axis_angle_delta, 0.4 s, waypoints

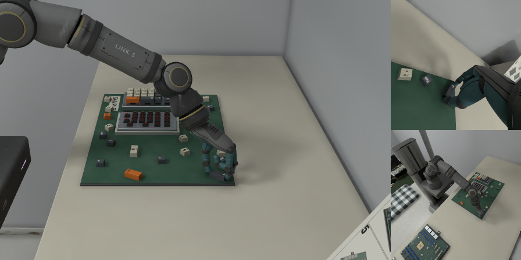R 625 -31 24, 0 0 -100, 86 -52 0, 19, tips 13 17 105, 13 61 106, 5 37 62. Base. Camera 520 -911 607, 5 87 -48, 100 -4 3

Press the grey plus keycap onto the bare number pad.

position: -2.8 3.7 2.6; rotation: 0.09 0.00 1.00 5.2; gripper: 0.2; thumb: 0.1 1.3 -0.3; index: 0.1 -1.3 -0.3; middle: 0.0 0.0 -0.5
base: 0.0 0.0 0.0
